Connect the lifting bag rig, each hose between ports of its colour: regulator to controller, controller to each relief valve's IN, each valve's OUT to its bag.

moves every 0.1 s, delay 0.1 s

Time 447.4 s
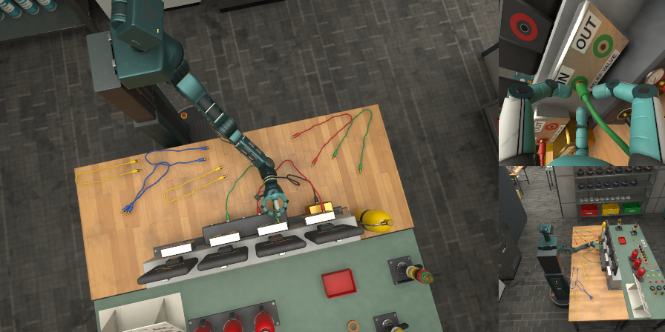C582 R532832237520532407493595531036t500474637i523513636m477513637e473808337

R495490517
R494483526
R493481532500497501500
R491481534499493502500
R489487532499485503500
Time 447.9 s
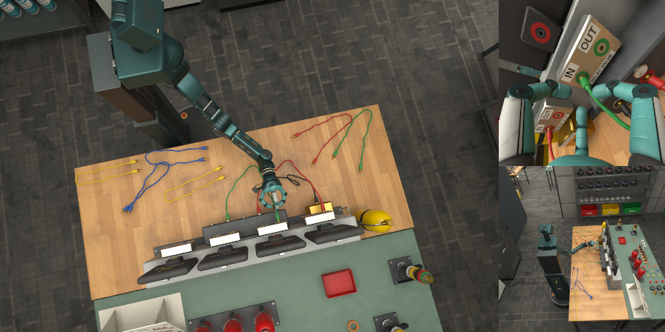C582 R530826247521533408492594532035t500474637i523513636m477513637e464819347

R488495528498479505500
R486501525499476507500
R485505524500477507500
R484509522501478508500
R484513519502478509500
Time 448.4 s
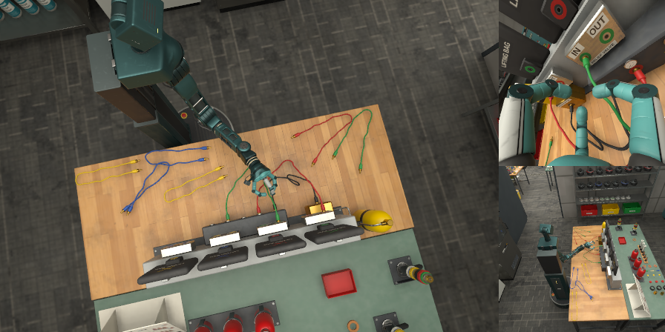C582 R523824263549536421472593524035t500474637i523513636m477513637e444830359

R484515516504478509500
R484517513505479508500
R483519511505479508500
R483518510505478509500
R483519510506478510500
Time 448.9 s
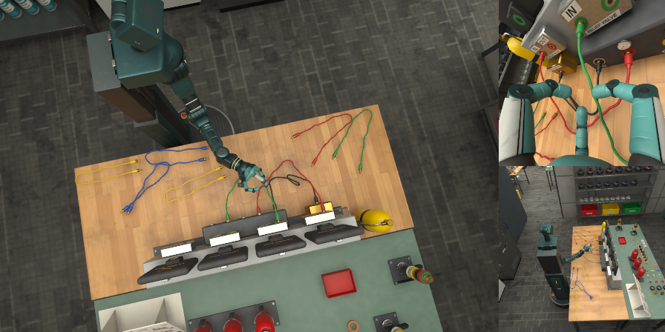C582 R515833272569549447450585514035t500474637i523513636m477513637e435832361

R482520509506478510500
R481521508506476511500
R480522507506475511500
R479521507506476511500
R480519507506477511500
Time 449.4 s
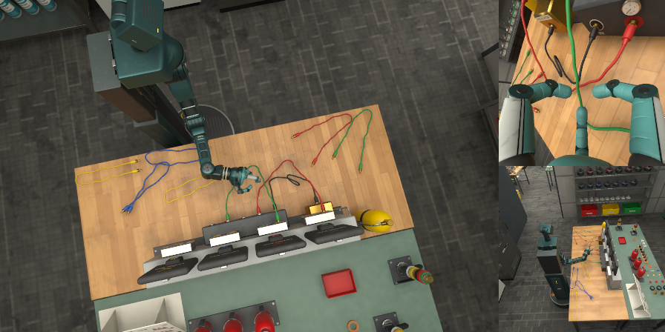C582 R505845277573567485432573496035t500474637i523513636m477513637e434829349

R484514506505480509500
R488508504503485507500
R493503502502492504500
R498501501
hold
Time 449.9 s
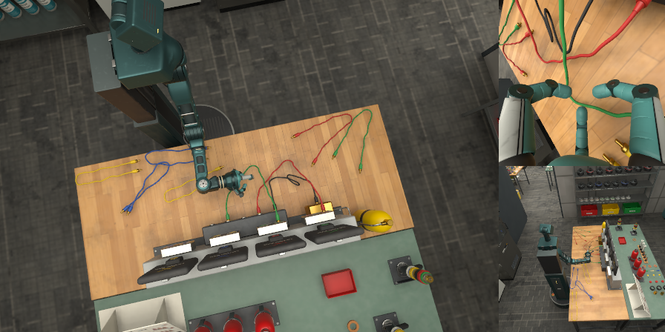C582 R496852280564576511426564479035t500474637i523513636m477513637e434823335

hold
B499500500
B491500500
B476500500
B461500501
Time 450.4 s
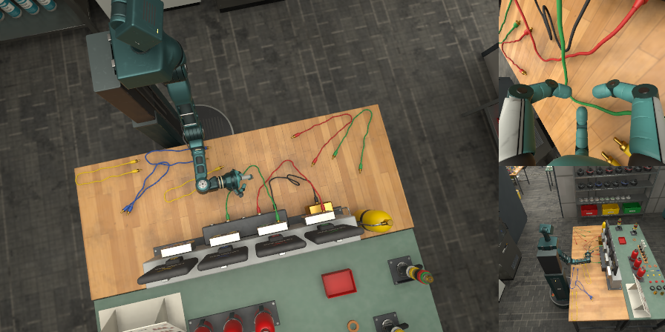C582 R495852280563577512426564479035t500474637i523513636m477513637e433823335

B451500501
B448500501
B453500500
B464500500
B479500500
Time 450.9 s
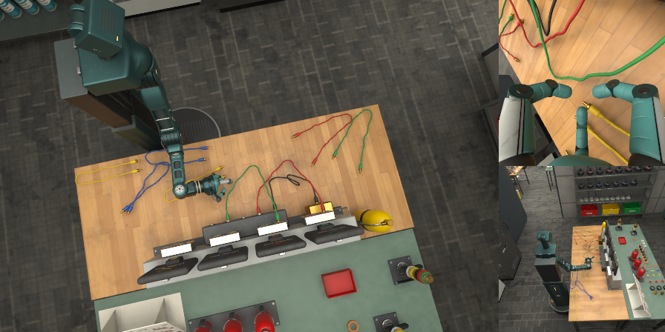C582 R469851275564576512427565479035t500474637i523513636m477513637e409823330

hold
hold
hold
hold
hold
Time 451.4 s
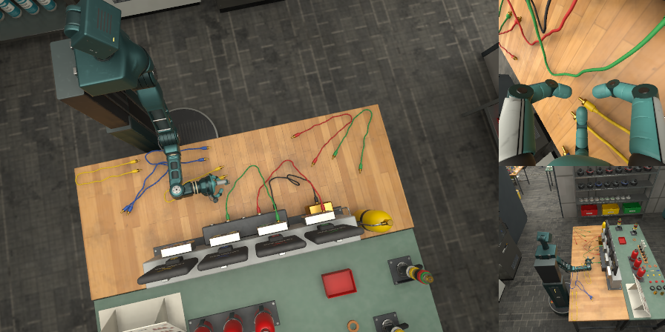C582 R467852274563577512426564479035t500474637i523513636m477513637e404823328

R488506507501494502500
R478514514502488504500
R476516516502487504500
R479515515502488503500
R487509510501492502500
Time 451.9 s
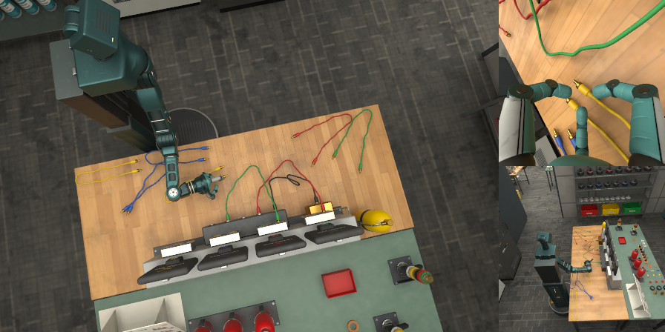C582 R458857280557579523427561469035t500474637i523513636m477513637e403822327

R495503503
hold
hold
R508510504
R515520507500500501500
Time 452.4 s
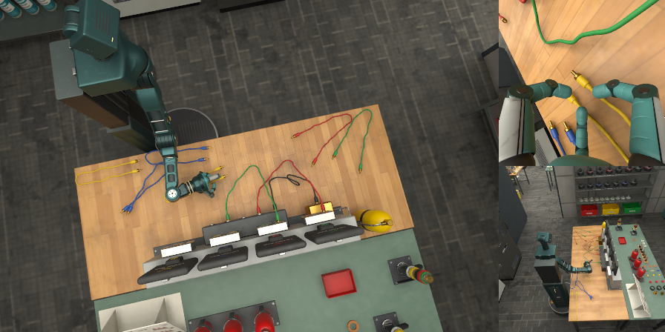C582 R456859282555580526428561466035t500474637i523513636m477513637e402821326

R516523508
R514519507
R510514505500501500500
R505508503
R502504501
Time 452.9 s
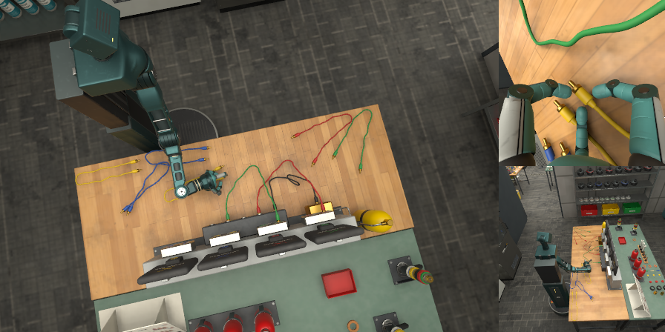C582 R463869285554580526427560466035t500474637i523513636m478513637e405822328

hold
hold
R503502501t500502500i498499501m502499500
R504502502t500508500i493496501m507496500
R503503502t500506500i495497501m505497500
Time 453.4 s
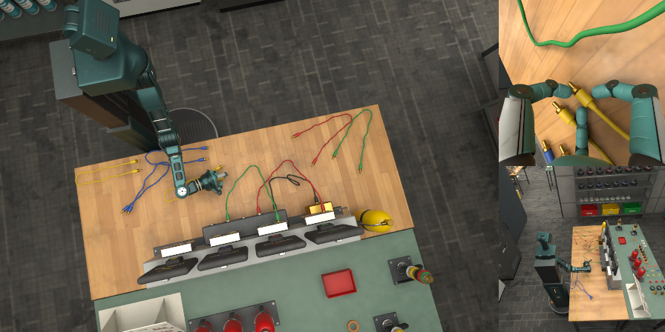C582 R463869285554580525427560466033t500475637i522513636m478513636e405822328

R502504501t500502498i497498498m503498498
Rt500503497i495497496m506497496
R501504501t500505496i493496495m508496495
Rt500505498m507496497
R501502501
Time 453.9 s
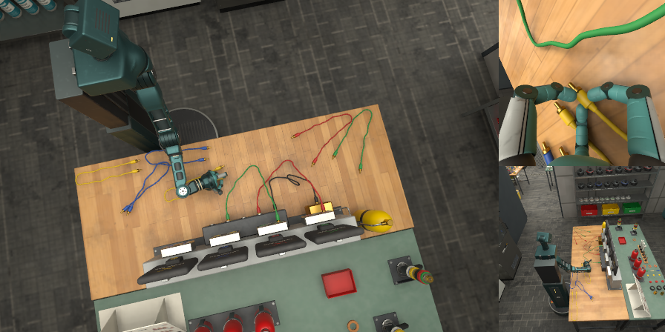C582 R464870285554580525427560466018t500484633i516509634m485509634e406822328

R501499501
R501495501
R500489501
R499485500
R499486500
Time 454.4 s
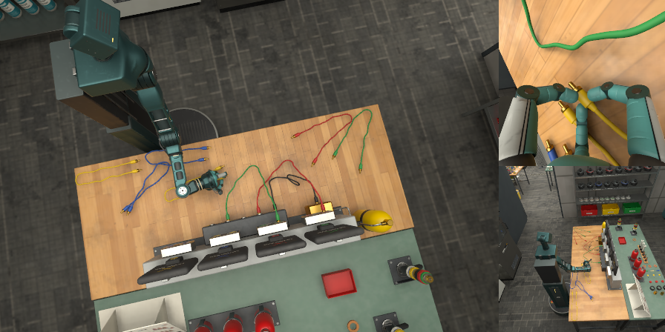C582 R464867286554580525427560466017t500485633i516509635m485509635e406823329

R500488500
R500487500
R500486500
R500491500
hold
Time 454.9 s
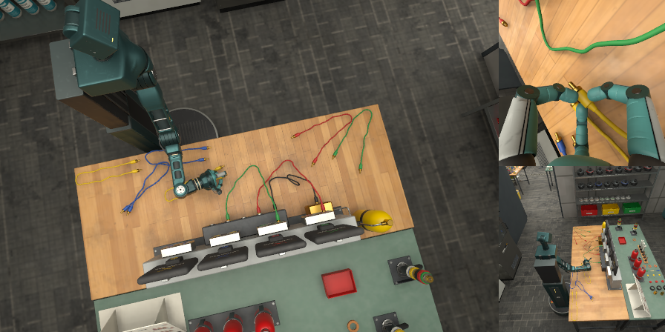C582 R464860285554580525427560466017t500485633i516509635m485509635e405823329

Rm506497496
Rm506497496
R501499500500501500500i492496495m507496495
R502496499499506499500t500503498i489494492m511494492
R504493498498512498500t500504498i488494492m512494492
R507488498497519496500
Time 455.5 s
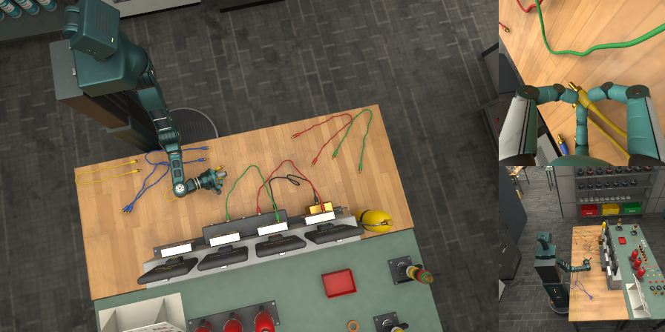C582 R465859285557580521426561470016t500486632i516509635m485509635e405824331

R512483498497524494500t500501500m512494491
R519480498497526493500i488493491m512494491
R525480496497526492500t500500501m512494491
R531484494497525492500m512494491
R534488492496523493500i487494491m513494491
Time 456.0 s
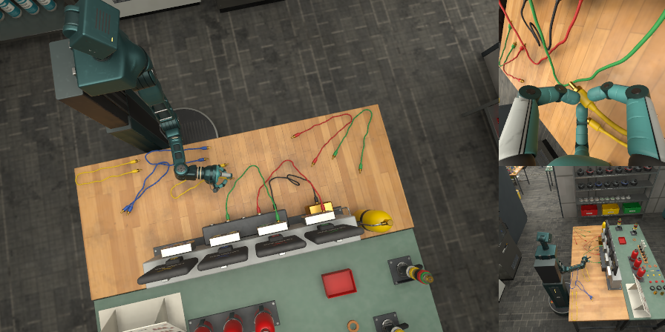C582 R475849282568573489427568501015t500488632i516509635m485509635e403831349

R534491490495521494500i487494491m513494491
R532493488494521493500i487494491m513494491
R525494485493521492500i487494490m513494490
R518495483493521492500t500499501i487494490m513495490
R511498478494523492500i487494490m513495490
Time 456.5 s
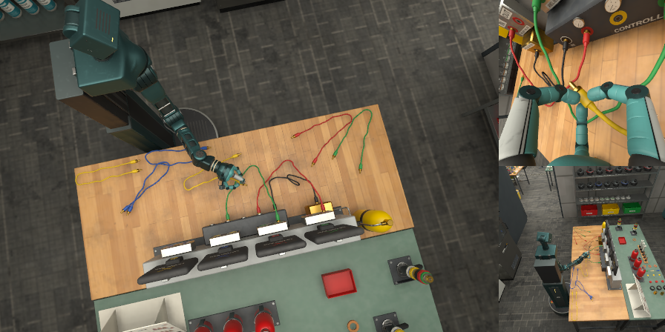C582 R491844275566561456441578520015t500488632i516509635m485509635e405833357

R504501473496524491500i487494490m513495490
R498509469499525491500i487494490m513495490
R495518465501526492500t500500501i487495491m513495491
R495525462503527493500i487495491m513495491
R497530463503526495500i487495490m513495490
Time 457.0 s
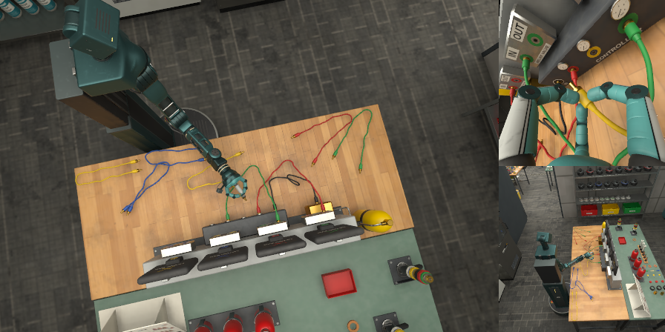C582 R491848258547550428468586539016t500487632i516509635m485509635e411831355

R499530469502523497500i487495490m513495490
R502524476501520499500i487495491m513495491
R503515485500515500500i487495491m513496491
R502508492499510501500i487495491m513496491
R500503496i487495491m513496491
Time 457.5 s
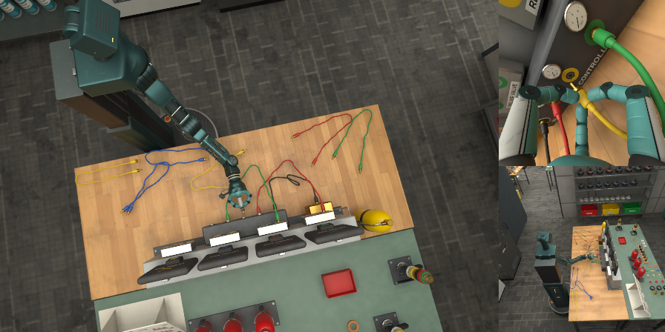C582 R491861245521550416488586549015t500487633i515509634m485509634e429822342

Ri487495491m513496491
R499500500500501500500i487495491m513496491
Ri487495491m513496491
Ri487495491m513496491
R501500499i487495491m514496491
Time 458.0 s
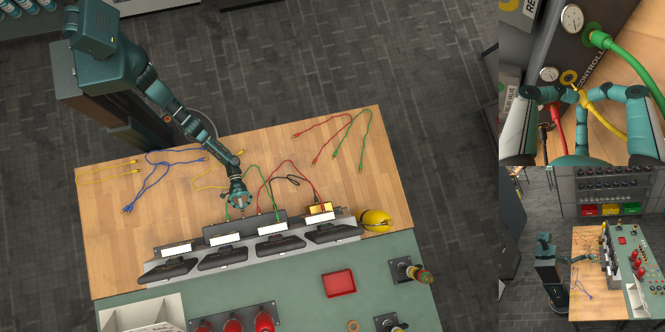C582 R490861244518550415489587549015t500487633i515509634m485509634e432820340

R500499496i487495491m514496491
R500498492i487495491m514496491
R500499492i487495491m514496491
R500500494i487495491m514496491
R501500495i486495491m514496491
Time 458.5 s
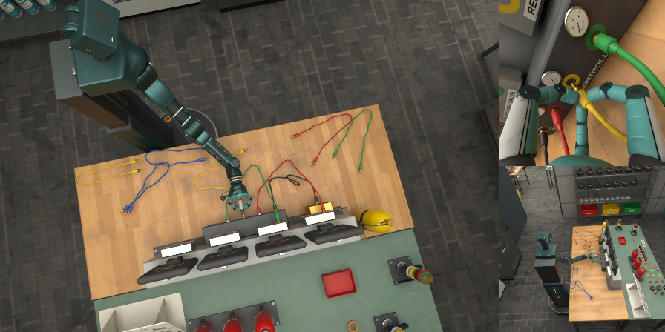C582 R490861241518550415489587549015t500487633i515509634m485509634e433818338

R502499496i486496491m514496491
R501498497500501500500t500500501i486496491m514496491
R501497498499502501500i486496491m514496491
R501496498i486496491m514496491
R501495498498501500500i486496490m514496490
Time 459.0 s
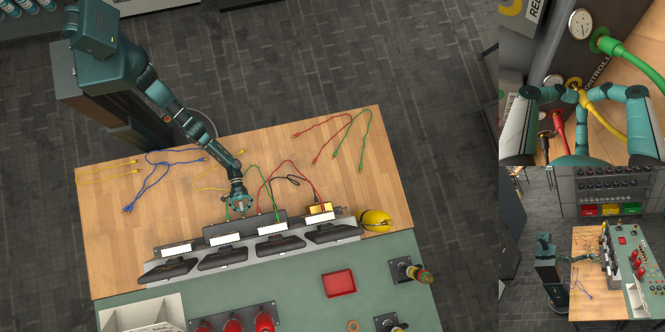C582 R491860239516550415489587548015t500487634i515509634m485508634e436816336

R500497498i487496491m513496491
R501498498498500499500i487496492m513496491
Rt500501499i487496492m513497491
Ri487496492m513497491
Ri487496492m513497491
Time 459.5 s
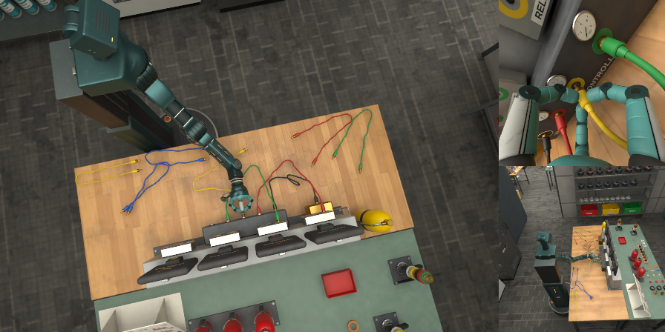C582 R491859239517547414490588546015t500486634i515509634m486508634e437815335

Ri487496492m513497492
R500498499t500503498i484494489m516495489
Rt500511492i475489478m525489478
Rt500517487i471486469m529486468
Ri470485468m530486467
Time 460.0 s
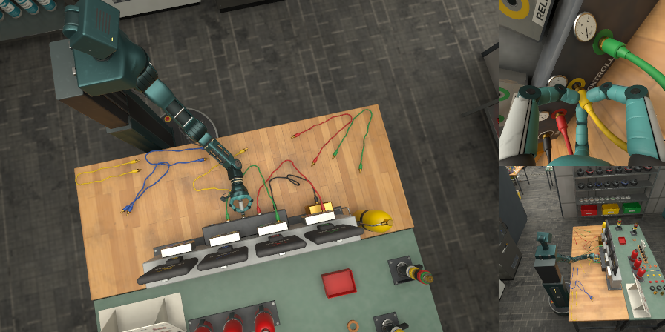C582 R491859239517547413490588546014t500488632i515509634m486508634e437815335

R501500497i470485468m530486467
R501501495t500515490i470485468m530486467
R501500494t500513492i470485467m530486466
R501500494t500511495i470485465m530486465
R501499494t500509498i469485464m531486464
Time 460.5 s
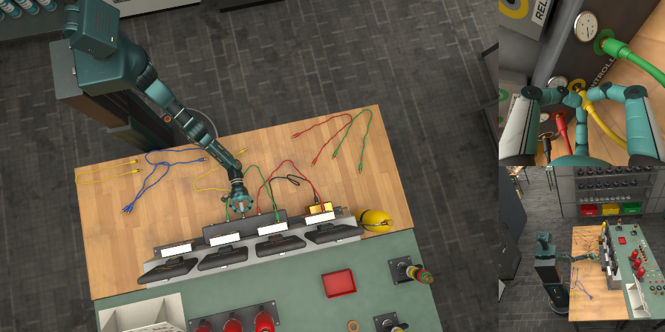C582 R491859238517547413490588546012t500492627i515509635m485509635e438814334

Rt500508500i469485463m531486463
Rt500506502i469485462m531486463
R501498498i469485461m531486462
Rt500506503i469485461m531486462
Rt500505503i469486461m531486461
Rt500505504i469486461m531486461
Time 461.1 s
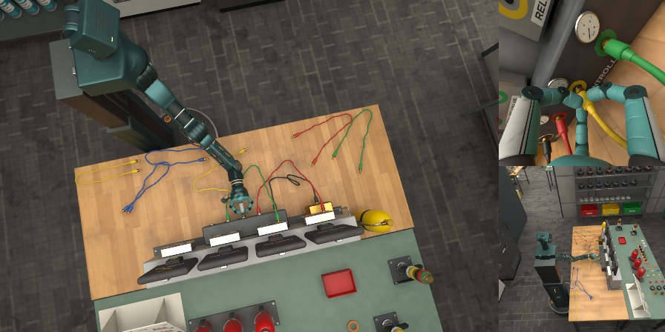C582 R492859237516547414490588546011t500492627i515509636m485508635e439812332

Rt500504502i474487472m526487472
R501499500t500501501i489495492m511495492
R500500501t500499500i500500501m500500501
Ri501501500m499501500
R500500501t500498501i502501500m498501500
R499501505501499500500t500497501i502501500m498501500
R498501510t500494502i504502500m496502500
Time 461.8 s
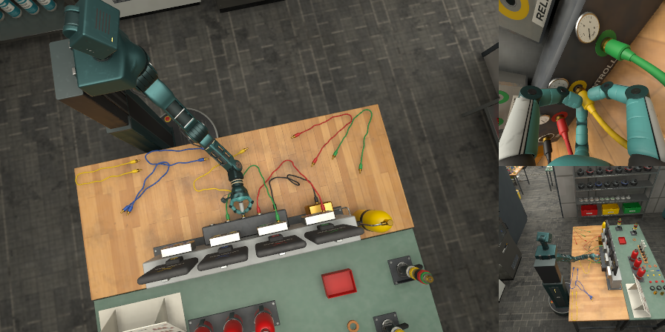C582 R491859237517547413490588546014t500491627i517510636m484509636e438813333

R497500512499499499500t500491505i504502500
R497499511499498499500t500490507
R497500507t500492506m498501501
Rt500495504
Rt500497502
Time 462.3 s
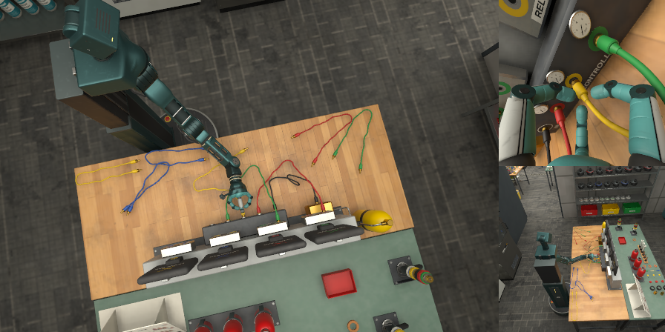C582 R490859242519547414490588546028t500480634i521512636m480511636e432820339

hold
R500499500t500503501i498499500m502499500
Rt500505500i496498500m504498500
Rt500505500m504497500
Rt500504500i496498500m504497500
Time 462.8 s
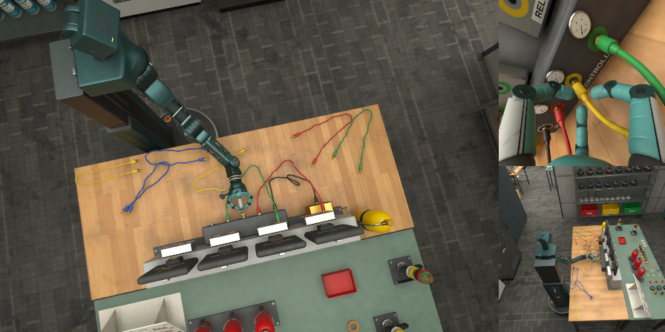C582 R490859242519547414490588546026t500480636i520511636m481511637e432820339

Rt500503500i496498500m504497500
Rt500503500i496498500m504497500
Rt500503500i496498500m504497500
Rt500504500i496498500m504497500
Rt500504500i496498500m505497500
